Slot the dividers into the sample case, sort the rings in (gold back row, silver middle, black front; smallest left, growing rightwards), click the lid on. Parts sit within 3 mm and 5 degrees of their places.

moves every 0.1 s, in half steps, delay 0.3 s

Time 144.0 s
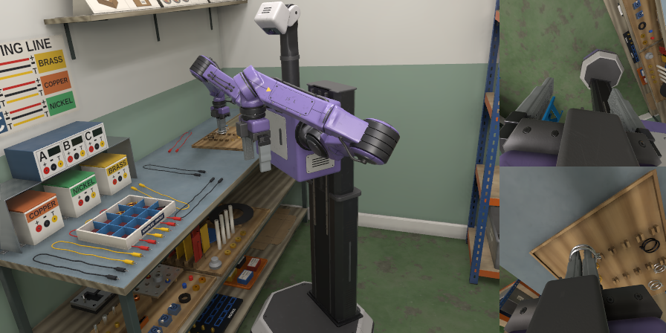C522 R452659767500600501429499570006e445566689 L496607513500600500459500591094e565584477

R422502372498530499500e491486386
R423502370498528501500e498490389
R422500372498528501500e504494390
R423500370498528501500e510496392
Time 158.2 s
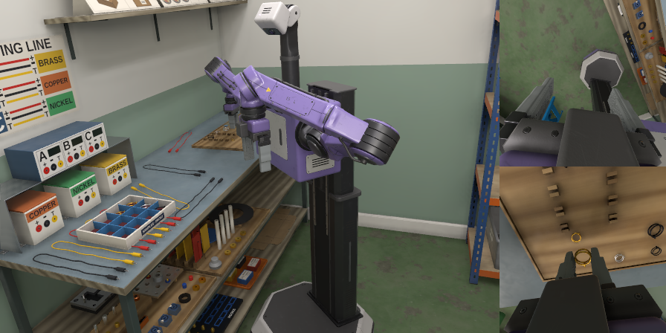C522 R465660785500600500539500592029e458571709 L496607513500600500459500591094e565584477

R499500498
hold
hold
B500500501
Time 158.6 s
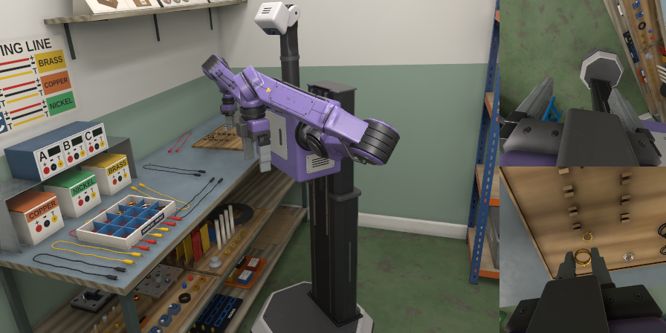C522 R463659781500600500539500592029e457568705 L496607513500600500459500591094e565584477

B500500510
B500500526
R499498498 B500500545
R497498497 L503500497 B500500558
R497498495 B500500563
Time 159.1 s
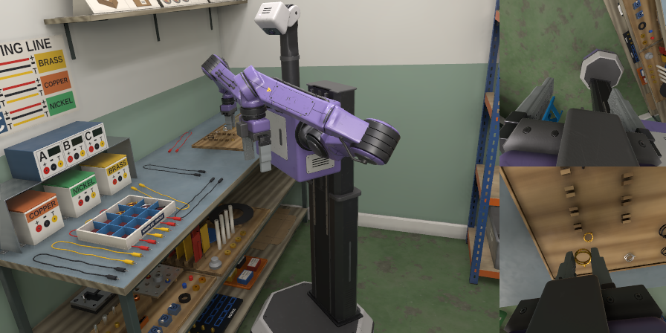C522 R461659780500600500538500592029e456568705 L497607512500600500459500591094e566584477

B500500561
R500500500 B500500552
L499500502 B500500538
B500500519
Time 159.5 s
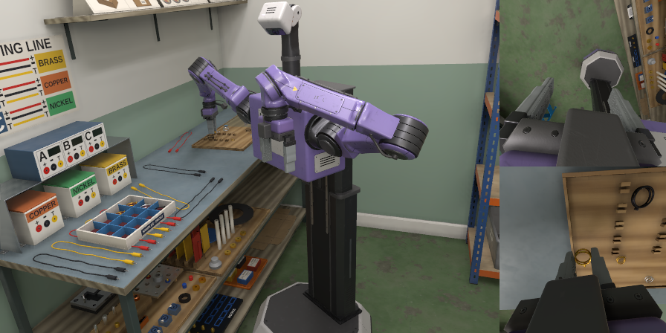C522 R435659766500600500524500597029e442568690 L512607507500600500445500584094e586585483

R501500502 L498500501
R503500503
hold
hold
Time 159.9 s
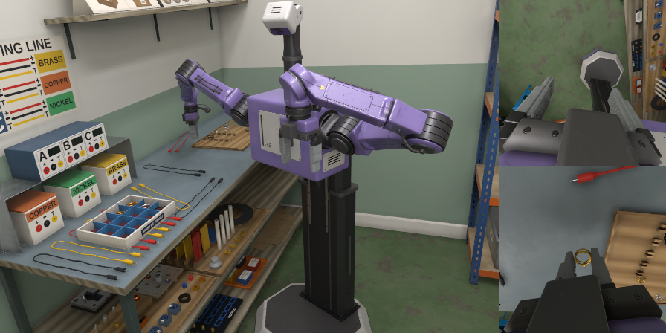C522 R417659752500600500512500599029e433568678 L525607504500600500436500577094e601585489

hold
hold
hold
R491500474500494500500
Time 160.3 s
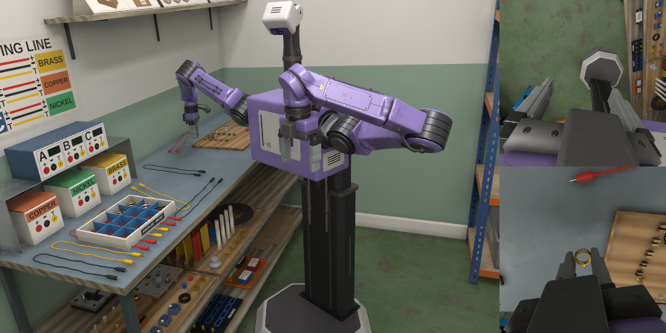C522 R418659753500600500512500599029e433568678 L524607504500600500436500577094e600584489

R481500444500488500500
R470498412500482500500
R463498388500478500500
R459498375500474500500
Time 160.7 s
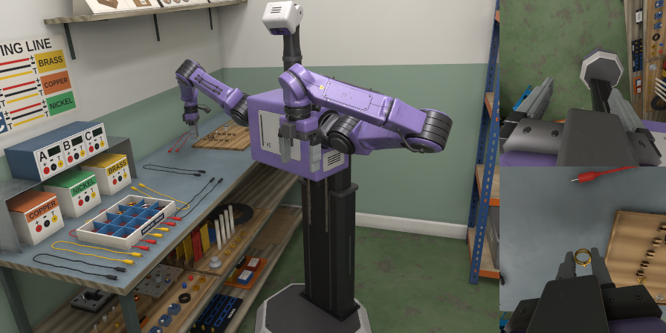C522 R418659752500600500512500599029e433568678 L524607504500600500436500577094e600584489

R457500368498472499500e496464405
R455500365498472499500e498468403
R456500363498472499500e502472404
R456500363498472499500e510474407
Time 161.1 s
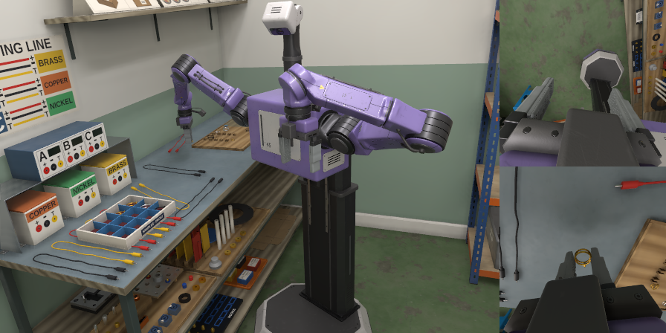C522 R412659736500600501500499600029e432561666 L524607504500600500436500577094e600584489

R456500363498472499500e513478410
R456500363498472499500
R455500365498472499500
R455500365498474499500
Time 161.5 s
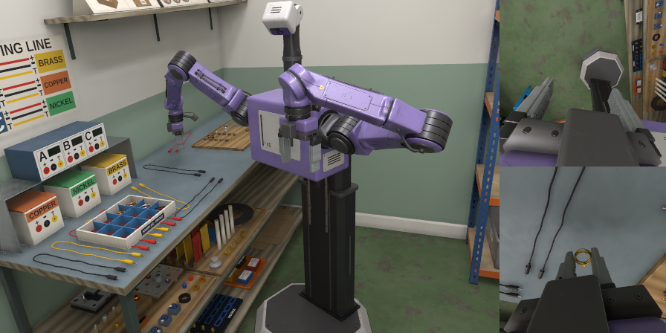C522 R405659711500600500483500598029e432556650 L524607504500600500436500577094e600584489

R453500365500474500500e522492421
R455500365500472500500e524496422
R456500363498472499500e525500426
R456500363498472499500e525504432
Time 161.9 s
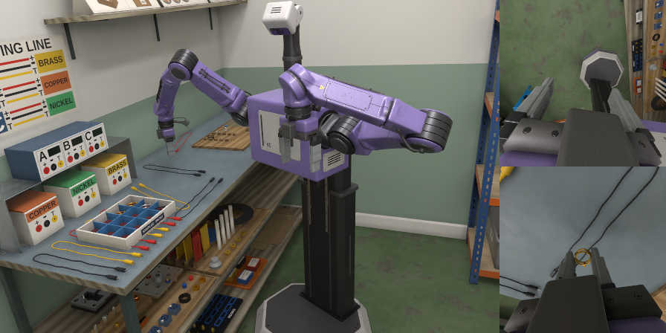C522 R397659689500600500468500595029e435553636 L524607504500600500436500577094e600584489

R453500365498472501500e524506436
R453500365498472501500
R455500365498472501500
R453498365500472500500
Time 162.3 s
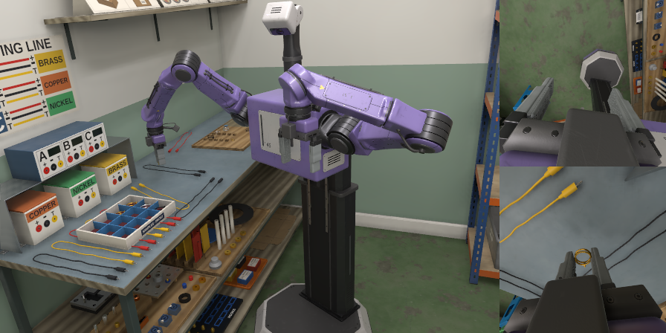C522 R390659667500600501453500588029e439553623 L524607504500600500436500577094e600584489

R455500365500472500500e516518448
R456500363500472500500e513524452
R456500363498472499500e510526455
R456500363498472499500e506528460
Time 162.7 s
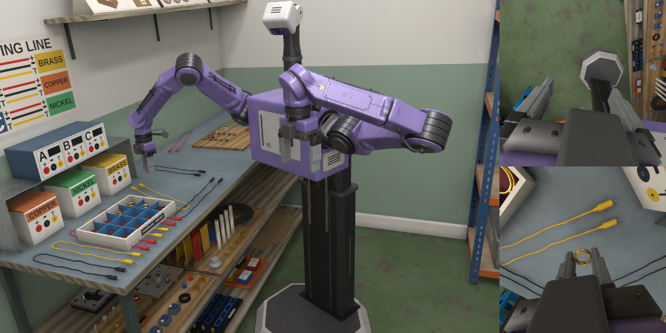C522 R383659645500600500440500580029e443555614 L524607504500600500436500577094e600584489

R455500365498474501500e500530465
R455500365498474501500e497534468
R455500365498472501500
R455502365500472500500
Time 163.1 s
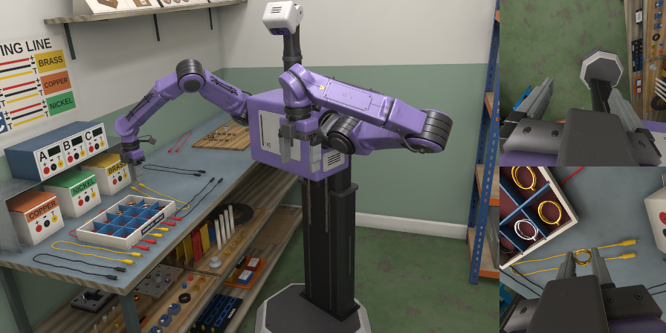C522 R377659625500600501429500571029e444559606 L524607504500600500436500577094e600584489

R455504365500472500500
R457508372500474500500
R459510381498476501500
R465516395498478501500
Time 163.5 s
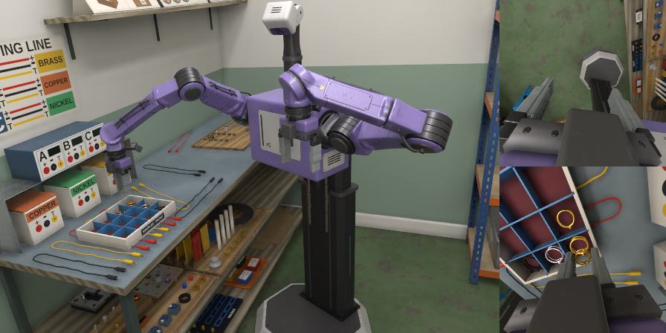C522 R369659600500600500418500557029e443565601 L524607504500600500436500577094e600584489

R470522412498480501500
R478530435499486502500
R484534455
R491528476499496502500
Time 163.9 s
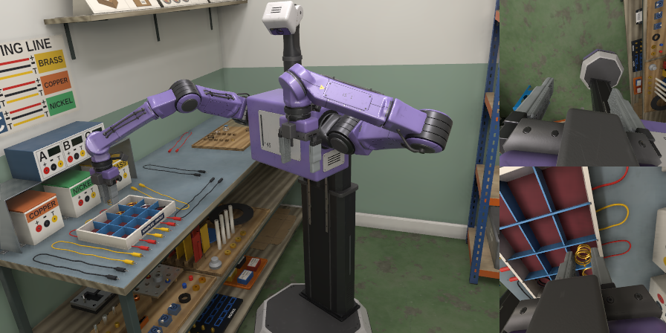C522 R363661583501600500412500547029e439574599 L524607504500600500436500577094e600584489

hold
hold
hold
hold
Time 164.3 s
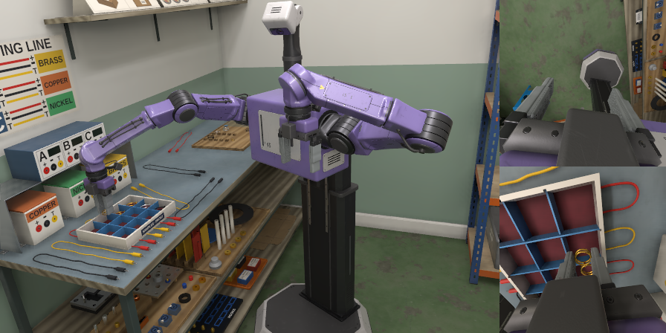C522 R360666574500600500409500541029e435583599 L524607504500600500436500577094e600584489

R499516502e499512496
R499534502e497522495
R500548500e494532494
R500552500e493532496
R500546500
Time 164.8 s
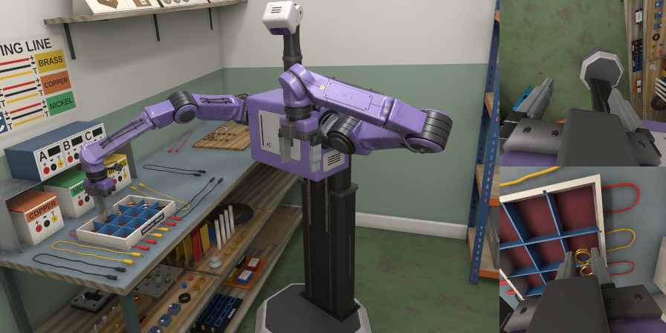C522 R360667574500600500409500541029e435584599 L524607504500600500436500577094e600584489

R500536500
R500524500
hold
hold
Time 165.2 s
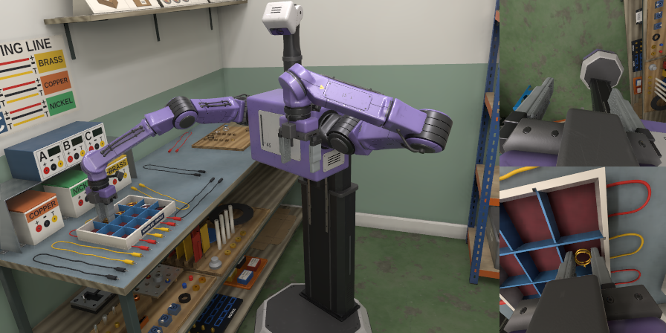C522 R360675574500600500409500541029e434589598 L524607504500600500436500577094e600584489

hold
R500502500500500500510
R500502500500500500506
R500498500
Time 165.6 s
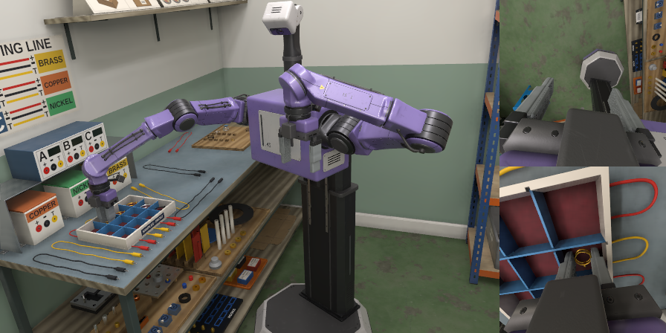C522 R360678574500600500409500541029e433590598 L524607504500600500436500577094e600584489

R499488502
R499472502
R500454500
R501440502
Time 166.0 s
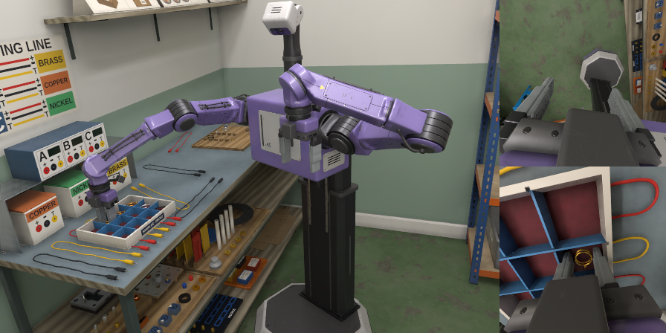C522 R360678574500600500409500541035e434590598 L524607504500600500436500577094e600584489

R505428512
R509422526
R515434546
R521452563e526440504
